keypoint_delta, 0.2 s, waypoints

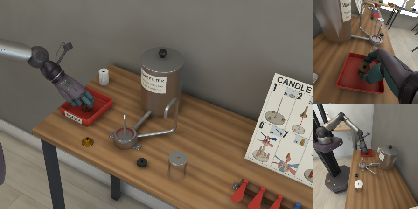R -224 1086 1301, 29 91 30, 72 0 -69, 32, tips 16 22 124, 24 68 126, 7 69 125, -10 43 56, -22 42 51. Base. Camera 1133, 2 64 76, 100 -3 0

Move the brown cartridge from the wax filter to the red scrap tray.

R500501500503499497497499504t500499500i500501500m500501500r500500500l500500500 B500500500
